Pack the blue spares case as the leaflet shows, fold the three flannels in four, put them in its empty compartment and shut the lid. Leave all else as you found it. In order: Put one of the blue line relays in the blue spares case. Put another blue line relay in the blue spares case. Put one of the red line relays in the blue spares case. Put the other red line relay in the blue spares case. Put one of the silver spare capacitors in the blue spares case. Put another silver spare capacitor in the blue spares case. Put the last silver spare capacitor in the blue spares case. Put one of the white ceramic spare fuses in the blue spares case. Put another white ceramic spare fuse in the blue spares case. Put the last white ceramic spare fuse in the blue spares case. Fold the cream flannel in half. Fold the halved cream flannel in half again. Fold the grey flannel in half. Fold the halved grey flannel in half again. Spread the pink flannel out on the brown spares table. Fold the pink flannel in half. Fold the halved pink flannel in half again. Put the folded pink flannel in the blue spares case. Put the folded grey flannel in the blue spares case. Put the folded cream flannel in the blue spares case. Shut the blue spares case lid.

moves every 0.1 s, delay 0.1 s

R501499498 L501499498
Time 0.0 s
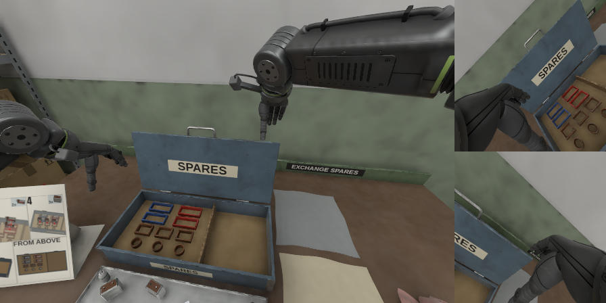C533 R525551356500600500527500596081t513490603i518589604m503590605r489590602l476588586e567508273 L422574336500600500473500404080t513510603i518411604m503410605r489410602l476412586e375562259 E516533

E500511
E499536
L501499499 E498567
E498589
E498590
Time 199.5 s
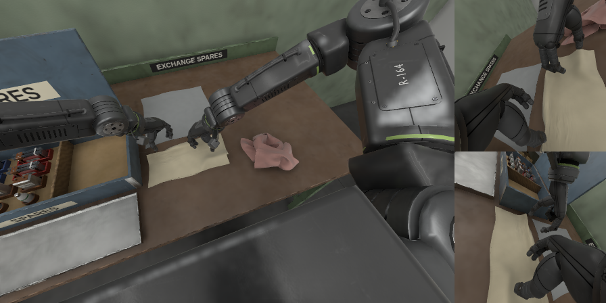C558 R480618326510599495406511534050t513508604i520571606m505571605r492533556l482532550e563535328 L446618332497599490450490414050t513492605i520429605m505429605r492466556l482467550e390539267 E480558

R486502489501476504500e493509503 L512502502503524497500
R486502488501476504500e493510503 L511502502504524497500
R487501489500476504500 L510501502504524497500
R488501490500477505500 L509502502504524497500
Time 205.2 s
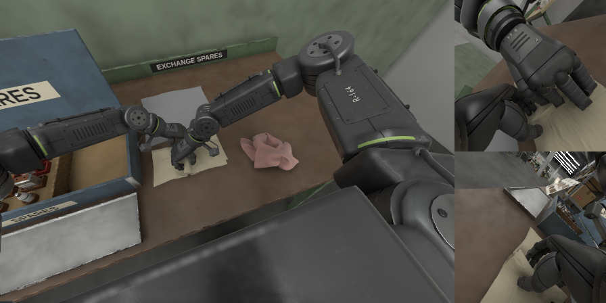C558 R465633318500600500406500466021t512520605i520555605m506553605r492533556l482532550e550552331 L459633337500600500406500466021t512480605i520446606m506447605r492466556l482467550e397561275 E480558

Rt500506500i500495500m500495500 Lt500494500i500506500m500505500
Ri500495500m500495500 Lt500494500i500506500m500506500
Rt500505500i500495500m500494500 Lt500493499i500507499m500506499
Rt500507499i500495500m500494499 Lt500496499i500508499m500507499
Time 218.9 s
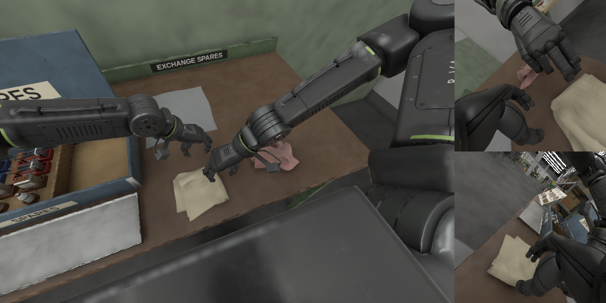C558 R497612300494600499402494479041t512513604i520566605m505566605r492534555l482533550e581528320 L476613320494600497411493456041t512487604i520434606m505434605r492466555l482467550e398544276 E480558

R510483534500524496500e532521486 L470485512502477498500e483487481
R508483537501523497500e526520488 L468486512502476498500e484490480
R505485538501523497500e517518492 L468486512502476498500
R500487538500524498500e509514497 L469486513502475498500
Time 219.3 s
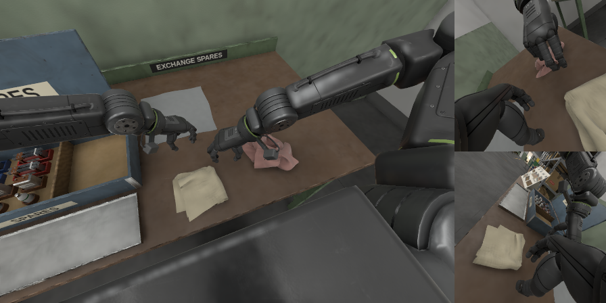C558 R499606311498600500400498505041t512513604i520566605m505566605r492534555l482533550e591534315 L466608324498600498425497434041t512487604i520434606m505434605r492466555l482467550e392540269 E480558

R496491535500524498500 L471488514502475498500
R493494533500524499500 L473491515501476499500
R490496533501524500500 L476492515501476500500
R488497534501524500500 L479494516500476500500
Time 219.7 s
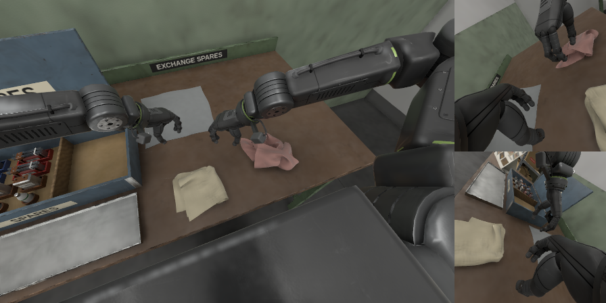C558 R498603325500600499406500535041t512513604i520566605m505566605r492534555l482533550e592538316 L455604330500600499449500414041t512487604i520434606m505434605r492466555l482467550e387539264 E480558

R487497536501524500500 L481496517500475500500
R486497536501524500500 L481497518500476500500
R486497536501524500500e476497514 L482497518501476501500e506498507
R486496536501524500500e475495513 L482496518501476501500
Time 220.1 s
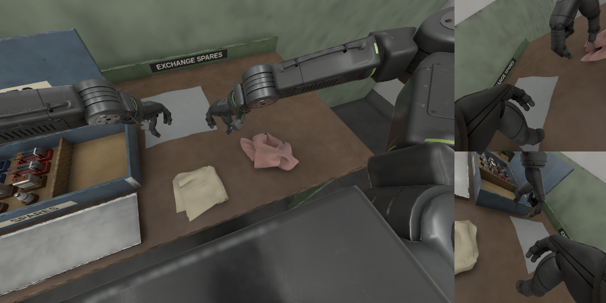C558 R494602337500600500419500559041t512513604i520566605m505566605r492534555l482533550e585538320 L449603336501600499475499403041t512487604i520434606m505434605r492466555l482467550e388539264 E480558

R486496537501524500500 L482496518501475501500
R486497536501523500500 L482497517500476500500
R487497533501521500500 L484497516500478500500
R489497528501518501500 L486498513500481500500
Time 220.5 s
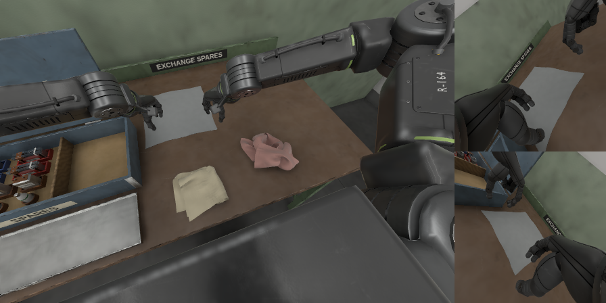C558 R490602348500600500436500576041t512513604i520566605m505566605r492534555l482533550e579536323 L444602341501600499499499400041t512487604i520434606m505434605r492466555l482467550e390538266 E480558

R492498521501514501500 L489498510500485501500
R494498515501511500500 L492498507500489501500
L496498504
R498499504
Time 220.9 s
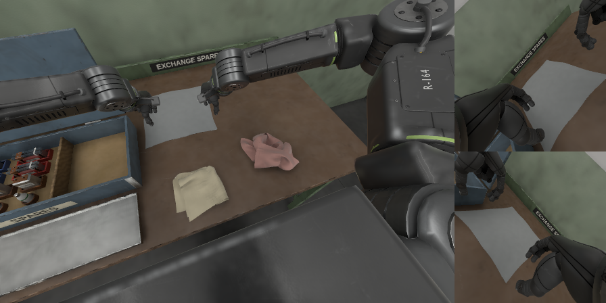C558 R487601355500600500449500586041t512513604i520566605m505566605r492534555l482533550e573537326 L440601345500600499516499401041t512487604i520434606m505434605r492466555l482467550e392539268 E480558

hold
hold
hold
R498502504500501500500 L497502503501499500500
R494505510500502500500 L494506509500498500500
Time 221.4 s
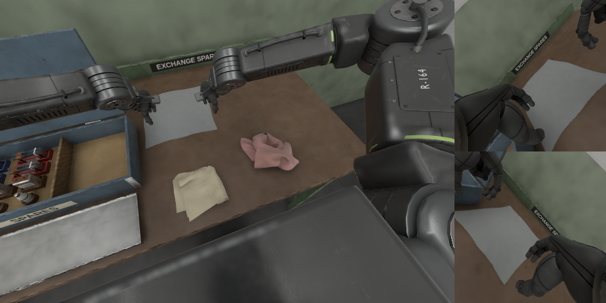C558 R487601356500600501450500587041t512513604i520566605m505566605r492534555l482533550e571537326 L440601345500600499517499401041t512487604i520434606m505434605r492466555l482467550e392539269 E480558

R489510519500503500500e482504506 L489511517500496500500e507506509
R485514526500505500500e475506508 L485515524500495500500e510508512
R481517532500506500500e468510509 L482518529500494500500
R479519536500507501500e464514509 L479519532501493500500
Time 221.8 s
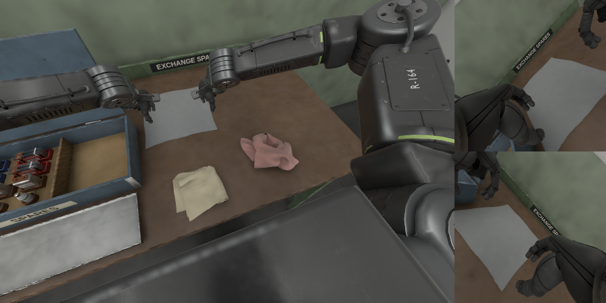C558 R484604361501600500453500588041t512513604i520566605m505566605r492534555l482533550e567538328 L437604350500600499520499402041t512487604i520434606m505434605r492466555l482467550e394540271 E480558

R477520538501507501500e461516508 L478520534501493500500
R477520540501507501500 L478521535501493500500
R477521540501507500500 L478523535501493501500
R478523539501507500500 L480525534501493501500
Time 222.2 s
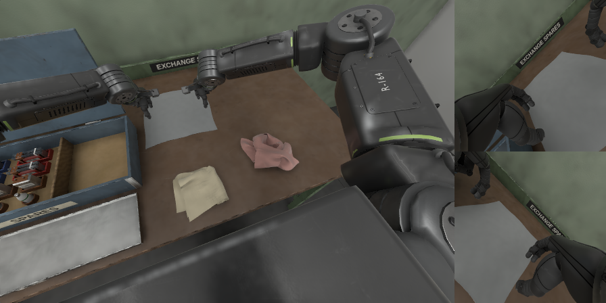C558 R477611373500600500460501592041t512513604i520566605m505566605r492534555l482533550e555542330 L430611361501600499528499404041t512487604i520434606m505434605r492466555l482467550e398545276 E480558

R482529534 L483530530
R486534529 L488535525501497500500
R491537520 L493536516
R495535512 L497534509e519523510
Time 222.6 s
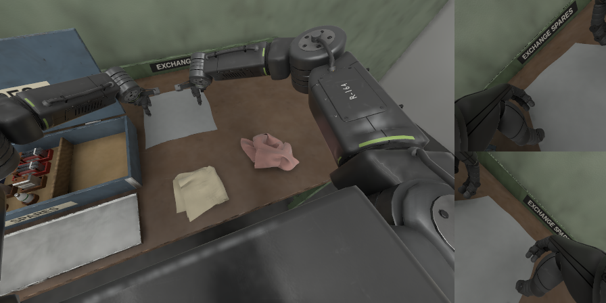C558 R470621386501600499465501594041t512513604i520566605m505566605r492534555l482533550e540553330 L424622372501600499534499406041t512487604i520434606m505434605r492466555l482467550e407556282 E480558

R498529505 L499527503
R500522501 L500520500
R501513499 L500511499
R501506499 L500506498
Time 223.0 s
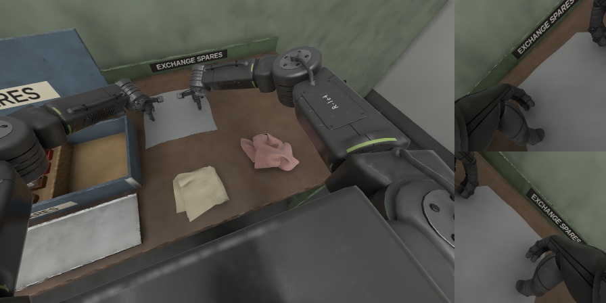C558 R469631389500600500465500594041t512513604i520566605m505566605r492534555l482533550e537559329 L423631374501600499534499406041t512487604i520434606m505434605r492466555l482467550e410560284 E480558

hold
hold
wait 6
L501500499
R501500498 L501501499
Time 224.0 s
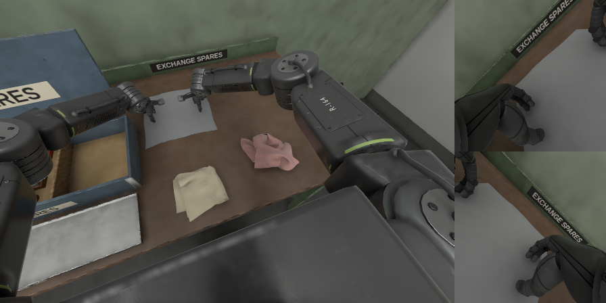C558 R469632389500600500465500594041t512513604i520566605m505566605r492534555l482533550e537560329 L423632374500600500534500406041t512487604i520434606m505434605r492466555l482467550e411561284 E480558

R501502498 L501502499
R501503499 L500503499
R501503499 L500503498
R500503499 L500504498
